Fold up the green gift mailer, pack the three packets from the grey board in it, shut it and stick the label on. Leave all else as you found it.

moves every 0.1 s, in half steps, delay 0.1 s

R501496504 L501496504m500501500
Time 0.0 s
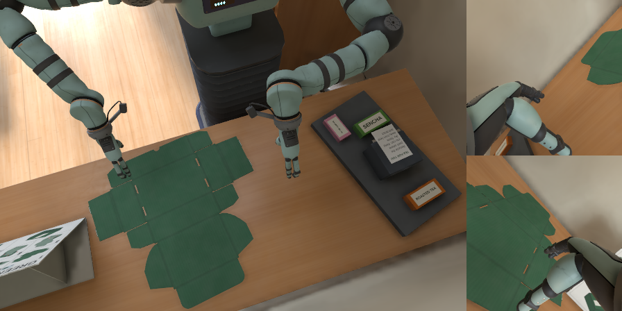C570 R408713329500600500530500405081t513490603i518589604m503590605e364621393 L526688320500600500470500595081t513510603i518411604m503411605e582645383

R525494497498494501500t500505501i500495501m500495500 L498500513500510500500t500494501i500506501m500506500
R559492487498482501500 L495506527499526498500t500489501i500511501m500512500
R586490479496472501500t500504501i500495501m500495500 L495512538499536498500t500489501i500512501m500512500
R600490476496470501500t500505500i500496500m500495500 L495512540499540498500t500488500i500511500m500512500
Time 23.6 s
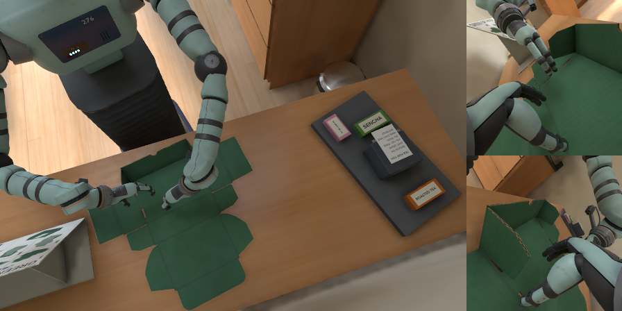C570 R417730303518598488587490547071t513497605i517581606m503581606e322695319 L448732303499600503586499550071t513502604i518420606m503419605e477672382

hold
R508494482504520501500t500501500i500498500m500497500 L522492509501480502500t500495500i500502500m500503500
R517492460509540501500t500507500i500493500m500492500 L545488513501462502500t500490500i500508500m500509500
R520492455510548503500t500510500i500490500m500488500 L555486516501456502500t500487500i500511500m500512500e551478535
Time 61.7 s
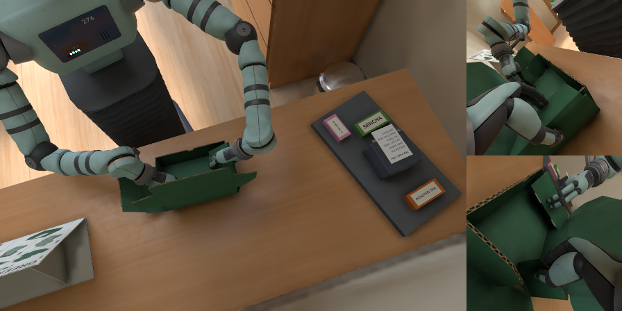C570 R441732308501595470600498497000t513534604i517544605m505543605e347707331 L484727330497600499597503524049t513492605i518432605m503429605e498668403

L496502499498500501500i500505500m500505500
L497510499499500503500i500505500
L501516502499500504500t500491500i499503500m500501500e490524495
L505522502499500504500e488530496
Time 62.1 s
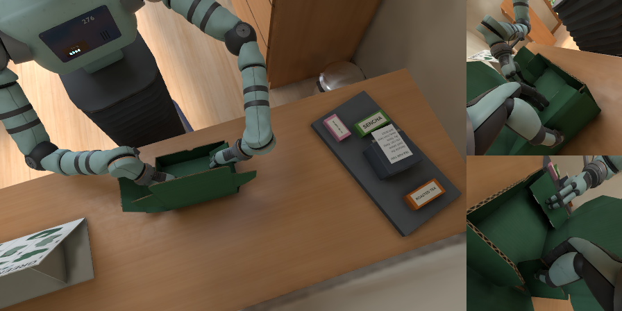C570 R441732308501595470600498497000t513534604i517544605m505543605e347707331 L484729330495600499597505524046t513493605i518435605m503434605e497669403

L507524502498500505500t500491499i499503499m500501500e487528494
L505524502498500505500i500506499m500502500e485526495
L503522503499500504500i500507499m500503500e485524493
L506520504499500504500t500497500m500503500e484522491
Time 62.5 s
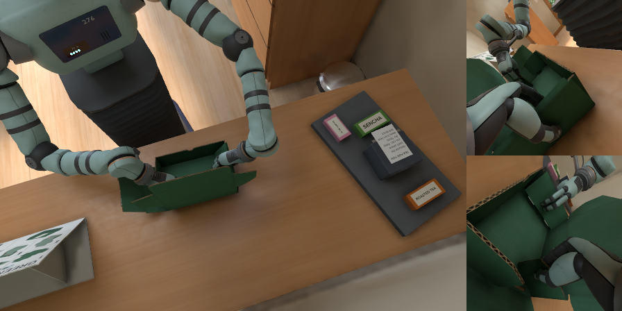C570 R441732308501595470600498497000t513534604i517544605m505543605e347707331 L485734330491600497597509524035t513484604i518438604m503435605e495675402

L505514502498500505500t500495500i500504500m500503500e486518490
L505510502498500505500t500494500i500504500m500503500e486514490
L506506504t500493499i500505500m500504500e488512491
L505502502t500493498i500507499m500504499
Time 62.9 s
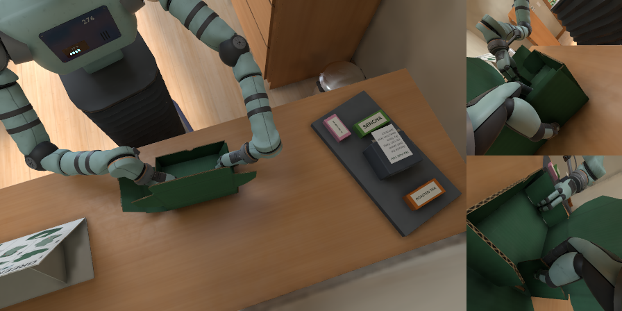C570 R441732308501595470600498497000t513534604i517544605m505543605e347707331 L486738331487599496596514524027t513479604i518441605m503438605e492679401

Lt500493498i500508498m500505499
L501498502t500493498i500509498
Lt500492498i500509498m500504499
R500498500500500500500 L498498501t501491498i499510498
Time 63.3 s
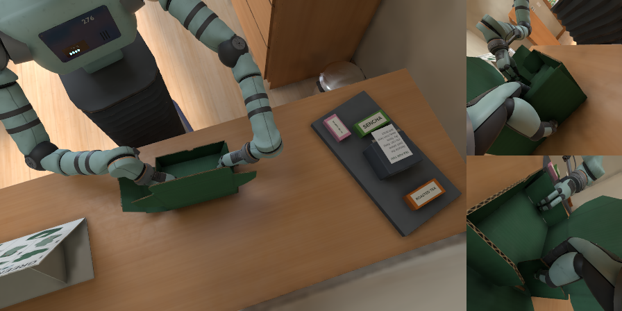C570 R441732308501595470600498497000t513534604i517544605m505543605e347707331 L487738331487599496596514524020t513475603i518443605m503442604e492680401

Lt501491498i499510498m500503500
Lt501489497i499510498m500503500
Lt501487497i500510498m500504500
Lt501485496i500511497m500504499
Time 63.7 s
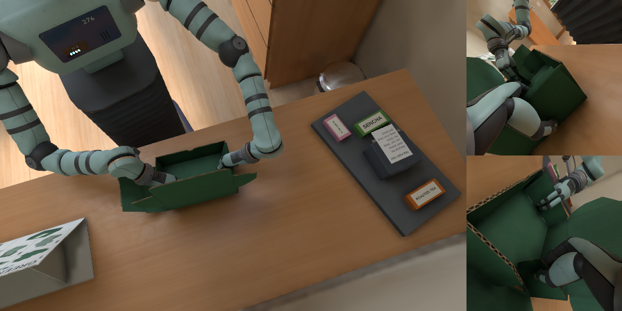C570 R441732308501595470600498497000t513534604i517544605m505543605e347707331 L487738331487599496596513524017t513474603i517446605m503445604e492680401

Lt501484495i500512496m500505499
R497502499 L499496503501500502500t502482494i499513496m500505499
R496504499503500501500 L499494503t502481493i499514495
L503494501499500498500t502481493i499514495m500505498
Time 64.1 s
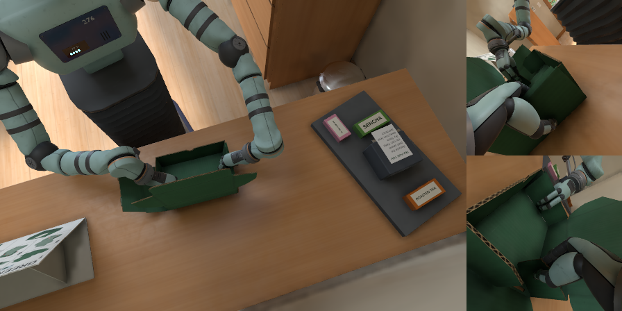C570 R441732308501595470600498497000t513534604i517544605m505543605e347707331 L487738331486599497596514524013t513472603i518448605m503447604e492680401

R497504499501500502500 L504494501501500496500t502480492i499515494m500506498
L502494499502500495500t502480492i499516494m500507498
L498494501502500493500t502480491i499518493m501508497
L498492501502500493500t503479491i500518493
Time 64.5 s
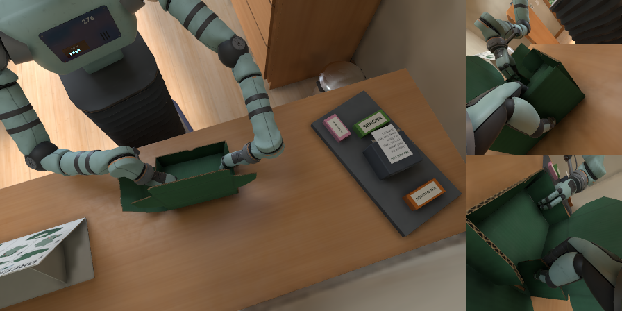C570 R441732308501595470600498497000t513534604i517544605m505543605e347707331 L488738331489599498596511524009t513470603i517449605m503448604e492679400

L498494501500500494500t503477490i500518493m501508497
L498496501500500494500t504476489i501518492
hold
L498500501501500496500
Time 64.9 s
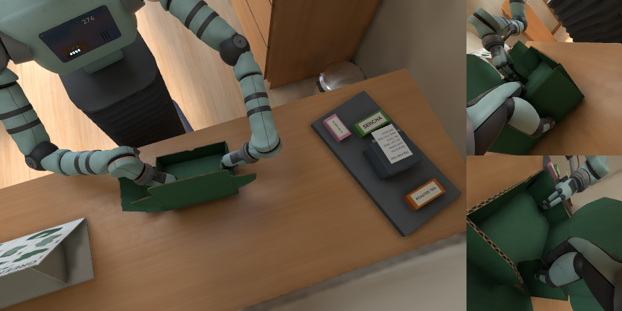C570 R441732308501595470600498497000t513534604i517544605m505542605e347707331 L488737331494600498597506524006t511470603i513452604m504451604e493678401

L496502501502500495500
L496500501
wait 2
R497500499t502518492i500488495m499493496
R497496499t500504498i500497499m500498499
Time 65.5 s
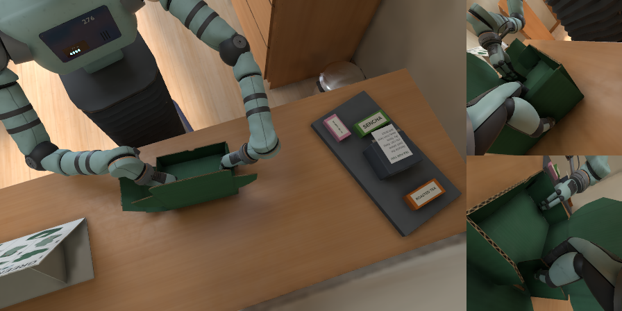C570 R441732308501595470600498497000t513534604i517544605m505543605e347707331 L488738331496600499597504524006t512470603i514452604m504451604e493678401

R497492499t500499500i499501500m500501500
R497488499t500499500i498501500m501502500
R498484501t500499500i500502500m500502500
R497480503500498500500t500499500i500503500m501502500
